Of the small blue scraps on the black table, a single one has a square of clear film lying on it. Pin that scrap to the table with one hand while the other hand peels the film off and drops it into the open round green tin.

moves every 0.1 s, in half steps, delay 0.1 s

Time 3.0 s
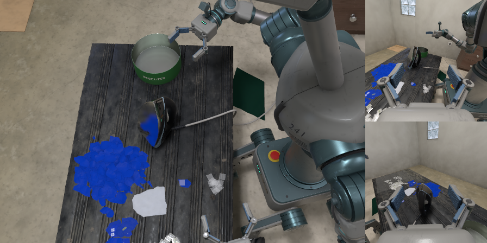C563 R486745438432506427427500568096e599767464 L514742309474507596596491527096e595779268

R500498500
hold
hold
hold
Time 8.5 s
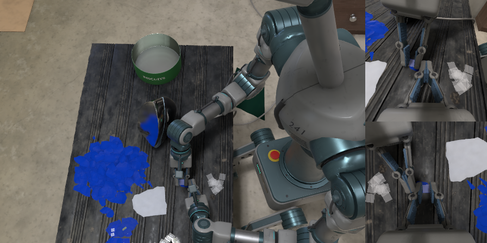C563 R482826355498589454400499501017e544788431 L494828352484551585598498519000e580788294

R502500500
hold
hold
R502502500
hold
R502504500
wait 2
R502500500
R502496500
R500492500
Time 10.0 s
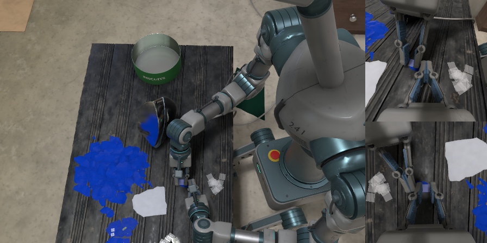C563 R482825356498589455400499501017e544788431 L494828352484551585598498519000e580788294

hold
hold
R500500500
R500504500
R502508500
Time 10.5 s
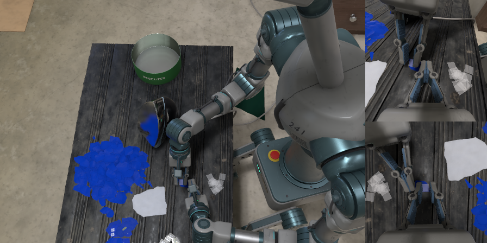C563 R482825356498589455400499501017e544788431 L494828352484551585598498519000e580788294

R502508500
hold
hold
R500502500500500500483
hold
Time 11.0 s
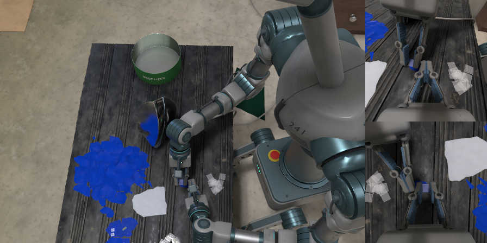C563 R482826356498589454400499501017e544788431 L494828352484551585598498519000e580788294

hold
hold
hold
hold
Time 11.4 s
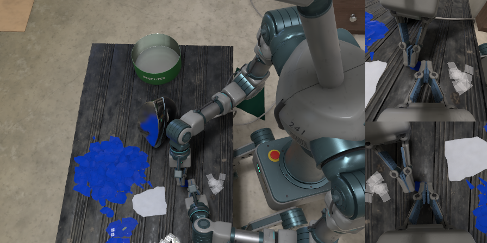C563 R482826356498589454400498501001e544788431 L494828352484551585598498520000e580788294

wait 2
R502496502e492498504
R502488502
R500478504
R500472510
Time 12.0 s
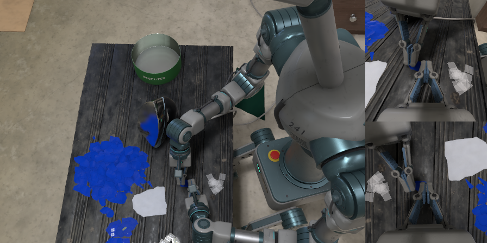C563 R482824356498589454400498501001e544788432 L494828352484551585598498519000e580788294

R501468522
R501466530
R500466536
R500470536
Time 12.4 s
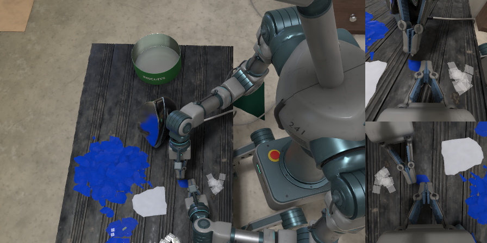C563 R482818361498589454400498501001e543788435 L493828352484551585598498519000e580788294

R501482524
hold
hold
hold
R517494521500504500500 L504496500
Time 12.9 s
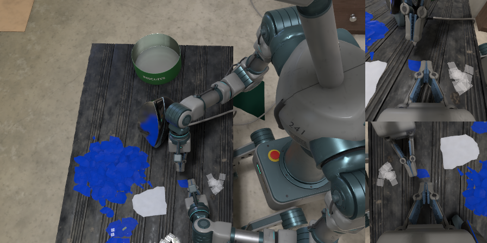C563 R482815365498589454400498501001e544787438 L493828352484551585598498519000e580788294

R534486546500506500500 L504482498
R549480568500508500500 L509458484
R556476581500512498500e563484569 L513438469
R556476591502514498500 L518442463492492498500
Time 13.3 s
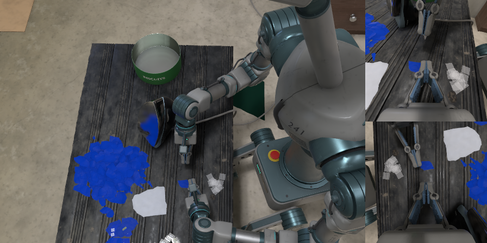C563 R488813373496589454400498505001e551787445 L494824351485552584598497520000e581788292

R548476596502514498500 L516450465484484497500
R537476602500516498500 L516454465480480495500
R525476603500520498500 L516456463478480495500
R511476605502522498500 L514460467480482497500
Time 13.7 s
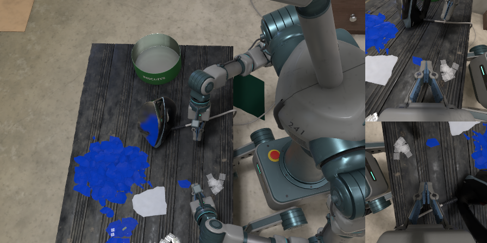C563 R498808394492589455401499516001e567780461 L497812343478560577595498530000e587787287

R499478608502522498500 L511466470484484497500
R485478607502524498500 L509476478490488498500
R471478605502526498500 L507482484492492498500
R459482600504528498500
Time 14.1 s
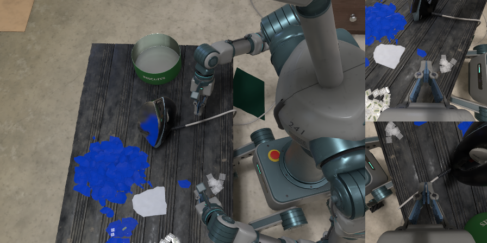C563 R497802419485589458406500534001e579771472 L500805336470570565591500542000e591786283

R450484598504528498500
R440482593502530498500
R434482587502532500500
R430486583502534500500e453496516
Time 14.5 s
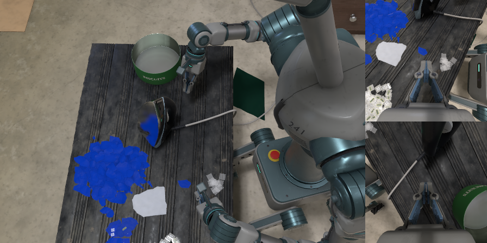C563 R488799437479590462414501550001e576769475 L500804335470571564591500543000e591786283

R426486581502534500500e445496516
R422488577502536500500
R425488571504538500500 L502498498
R429490563504538498500
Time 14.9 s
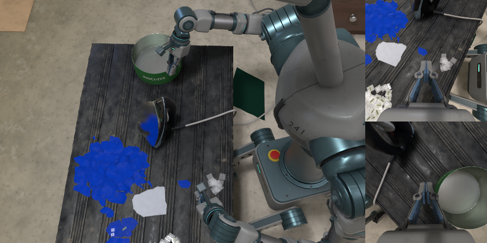C563 R472796454471590468429502570001e565769478 L500804336470571564591500542000e591786283

R437490557502538498500
R446492550502540500500
R456494542504540500500
R466496537504538500500
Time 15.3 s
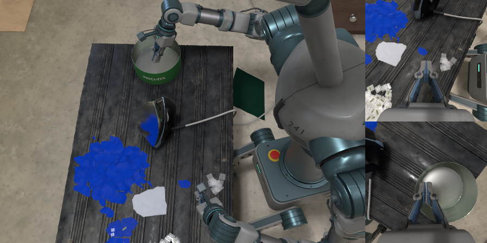C563 R457795468464591480455502589001e553769478 L500804335470571564591500542000e591786283

R477496533502538500500e472524465
R491496526502538500500e475542441
R501498520502538500500e479544433
R511498515502534500500e487538437
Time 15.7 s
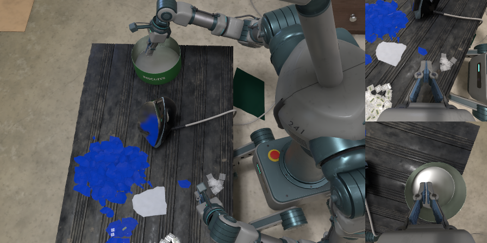C563 R453795475461592491481501598001e548776468 L500805335470571564591500542000e591786283

R518498509502528498500e490530446
R516498505502520498500e494522458
R512498503502512500500e495514472
R508498500502506500500e497508484
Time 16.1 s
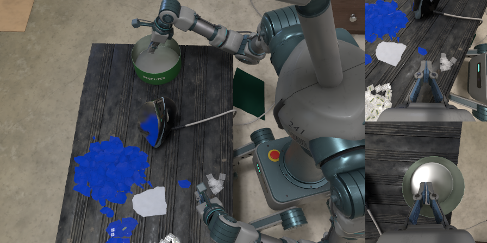C563 R455795477461592499498501600001e547780460 L500804335470571564591500542000e591786283

hold
hold
hold
R500514506500502500500e495506484
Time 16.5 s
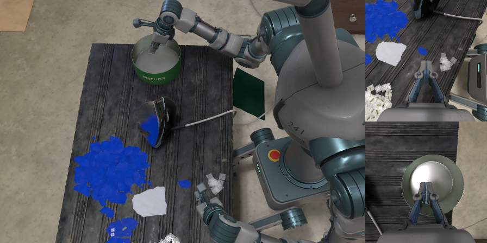C563 R456795477461592500501500600001e547781458 L500804335470571564591500542000e591786283

R497536512500504500500e490514463
R493554514500504500500e486518447
R493564514502504500500e483518439
R495570512502504500500e481516435
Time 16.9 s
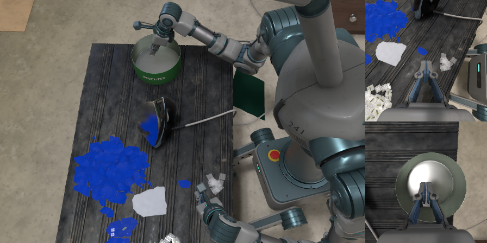C563 R455805480461592501503501600001e545785448 L500804335470571564591500542000e591786283

R496572508e481514441
R496560504e488508461
R500544502
R500528502
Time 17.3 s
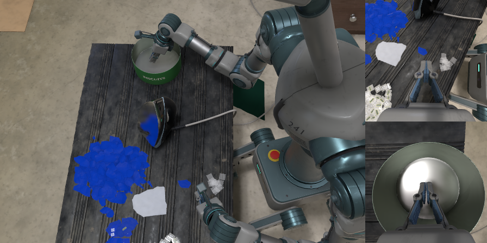C563 R454819481461592501504500600001e543787440 L500805335470571564591500542000e591786283

R502520500
R500514498
R502512498
R502506500
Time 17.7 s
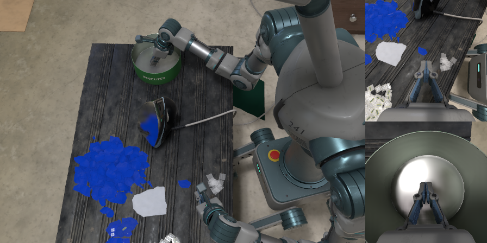C563 R454824482461592502505500600001e543787439 L500804335470571564591500542000e591786283

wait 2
R502500500
R502496500
hold
R500496500
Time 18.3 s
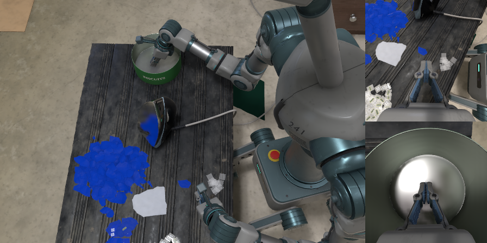C563 R454824482461592502505500600001e543787439 L500805335470571564591500542000e591786283

hold
hold
R502496500500500500523
hold
hold
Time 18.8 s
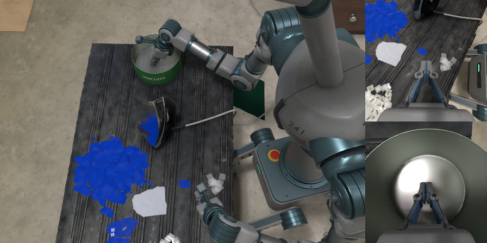C563 R454824482461592502505500600001e543787439 L500804335470571564591500542000e591786283

R500496498
hold
hold
hold
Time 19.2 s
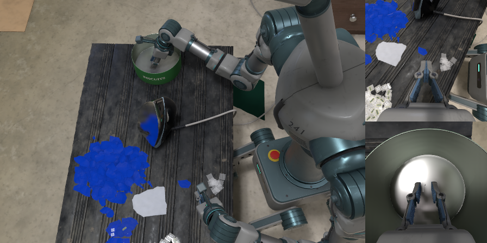C563 R453824482461592502505500600024e543787439 L500804335470571564591500542000e591786283

hold
L502496500500500500524
R502492500
R502486500
R502480500
R504470500
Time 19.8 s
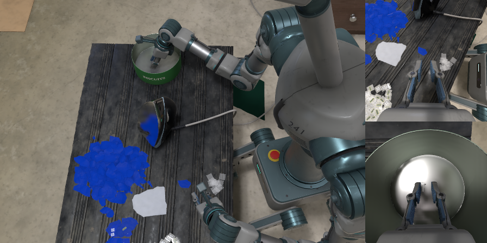C563 R454823482461592502505500600024e543787439 L500804336470571564591500542024e591786283

R508458498
R514440499
R520426499
R526420499e499496516
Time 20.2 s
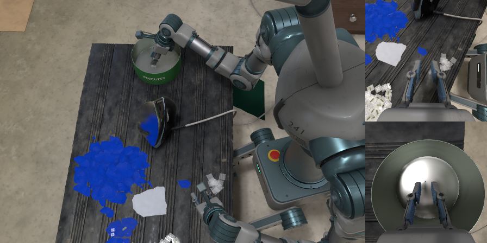C563 R456813481461592502505500600024e543787440 L500804336470571564591500542024e591786283

R530420497e501496518
R536422498e499496516
R536424498e495496516
R534434498e495496516 L500498498
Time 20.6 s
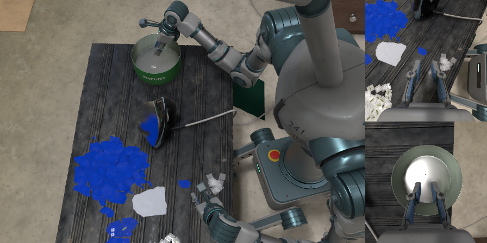C563 R461799481461592502504500600024e544786442 L500804336470571564591500542024e591786283

R528446497
R522460499
R514472501
R508484500
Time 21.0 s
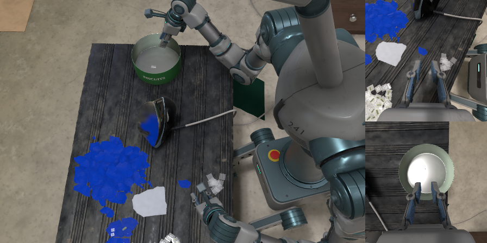C563 R468787481461592502504500600024e543786445 L500804335470571564591500542024e591786283

hold
R502496498
hold
hold
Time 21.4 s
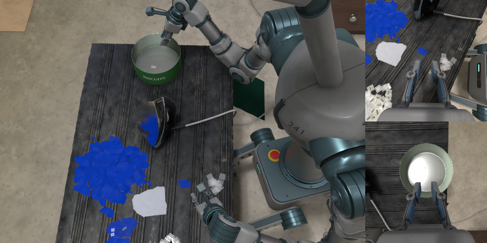C563 R468786481461592502504500600024e543785445 L500804335470571564591500542024e591786283

hold
hold
hold
hold
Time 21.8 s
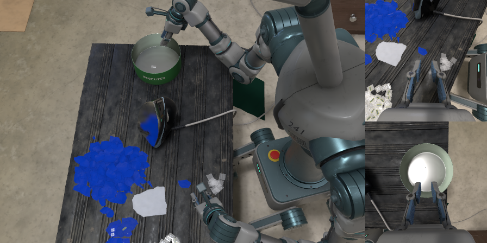C563 R468786481461592502504500600024e543786445 L500804335470571564591500542024e591786283

hold
